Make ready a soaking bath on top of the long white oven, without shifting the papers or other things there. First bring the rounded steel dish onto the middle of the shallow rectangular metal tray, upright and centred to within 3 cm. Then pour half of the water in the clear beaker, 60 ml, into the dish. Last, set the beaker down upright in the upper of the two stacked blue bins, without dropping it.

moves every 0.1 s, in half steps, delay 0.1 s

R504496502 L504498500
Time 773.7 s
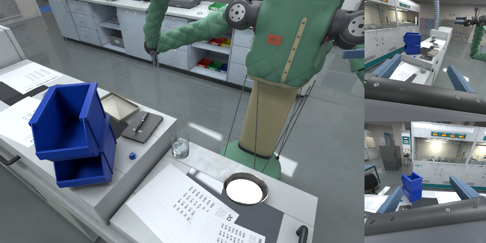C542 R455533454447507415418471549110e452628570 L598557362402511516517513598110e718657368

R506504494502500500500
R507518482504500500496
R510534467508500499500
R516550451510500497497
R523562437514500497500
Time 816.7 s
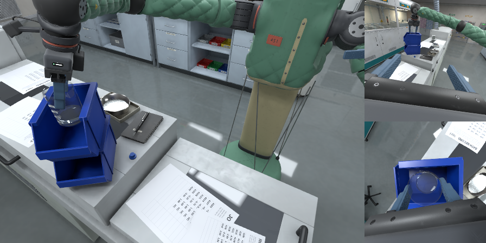C542 R424577353467594490469500595065e448546484 L599557361402511516517513598110e719657368

R502554504
R502540502e501522486
R502520502e505508482
R502508502e505510482
R502500502e505512480
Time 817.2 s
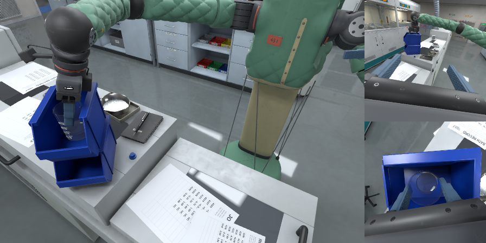C542 R424587353467594490469500595065e447550485 L599557361402511516517513598110e719657368

R502498502e507504480
Re507506480
hold
hold
hold
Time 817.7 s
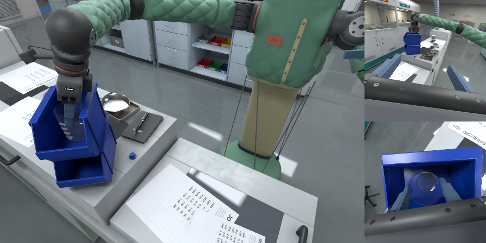C542 R424587353467594490469500595065e447550485 L599557361402511516517513598110e719657368

hold
R500500504
R500502504498500500500
R502502502
R502502502
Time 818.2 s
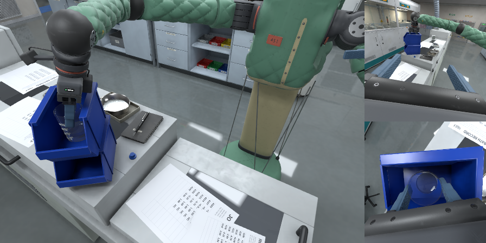C542 R424588353467594489470500595065e446550486 L599557361402511516517513598110e719657368

R502506502
R502508502
R502508502
R502496504
hold
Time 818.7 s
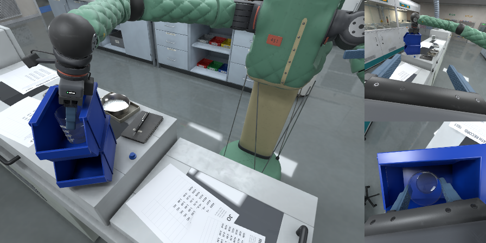C542 R424590353467594489469500595065e446551486 L599557362402511516517513598110e719657368

R500496502
hold
hold
hold
hold
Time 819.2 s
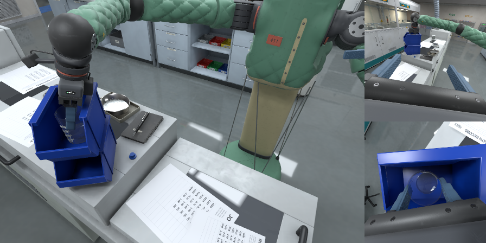C542 R424590352467594489469500595065e446551486 L599557361402511516517513598110e719657368

R502498504500500500519
hold
hold
R500496502
R500490502
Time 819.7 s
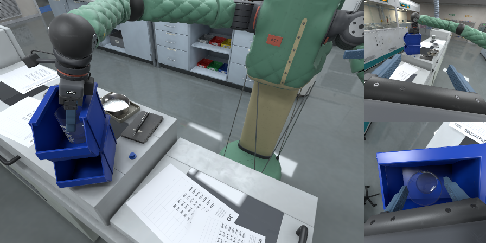C542 R424590353467594489469500595084e446551486 L599557361402511516517513598110e719657368

R502472502
R502452502
R502432502
R502420504500500500503
R504412506500496502500
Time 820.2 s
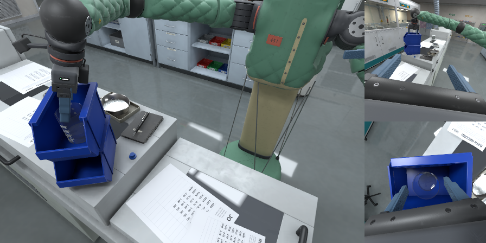C542 R424577352467594489469500595084e448546484 L599557361402511516517513598110e719657368

R511412515500490504512
R526418534498482504500
R542432555496478506507
R557456574496478506500e483488561
R562478581498482506505
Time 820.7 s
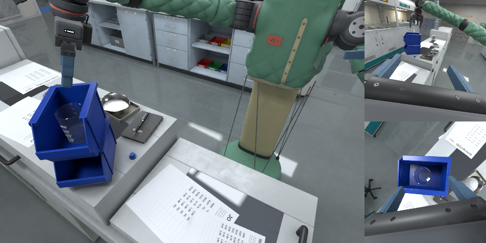C542 R433559363465592482455501589103e446539496 L599557361402511516517513598110e719657368

R559488575500484504500 L500498504
R548494558500486502500
R535496541500490502500
R524498526500494500500
R513496515
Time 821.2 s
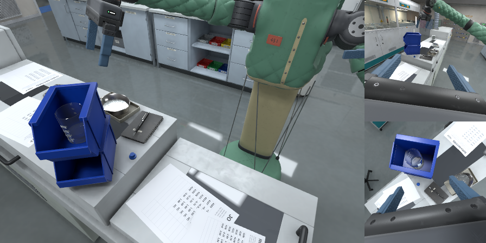C542 R444557376465591477445500584108e443540510 L599557362402511516517513598110e719657368

hold
R504496504500500500500
R504498502
hold
hold
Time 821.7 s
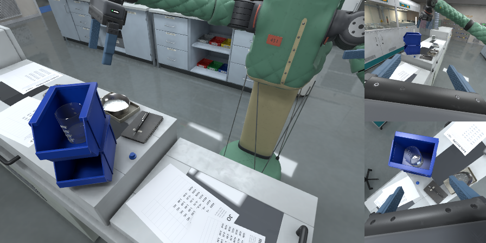C542 R444557377465591477445500584108e442540510 L599557362402511516517513598110e719657368

hold
hold
R502496502
hold
hold
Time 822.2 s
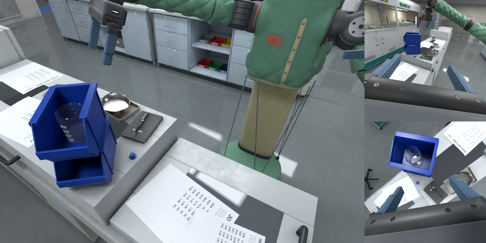C542 R444557377465591477445500584108e442540510 L599557362402511516517513598110e719657368

hold
hold
hold
hold
hold
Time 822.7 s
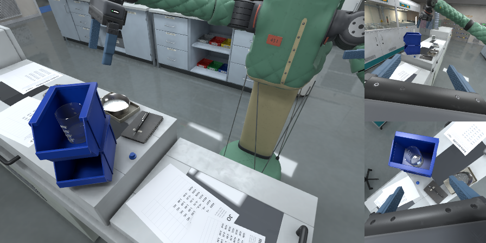C542 R444557377465591477445500584108e442540510 L599557362402511516517513598110e719657368

hold
hold
hold
hold
hold
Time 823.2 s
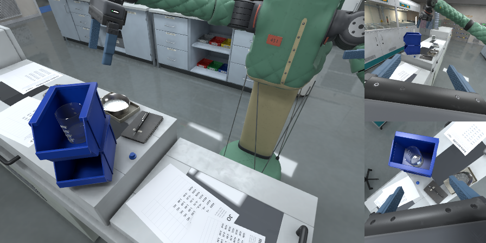C542 R444557377465591477445500584108e442540510 L599557362402511516517513598110e719657368

done
